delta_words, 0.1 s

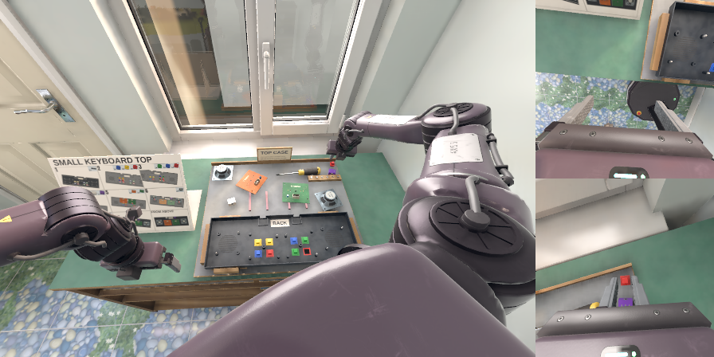R 308 657 651, 6 91 41, 99 1 -16, 24. L -296 559 147, 0 100 0, 100 0 5, 110. Base. Head -33 51. Camera 732, 0 78 62, 100 0 0

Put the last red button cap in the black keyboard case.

R down 2 L right 0 B500500500
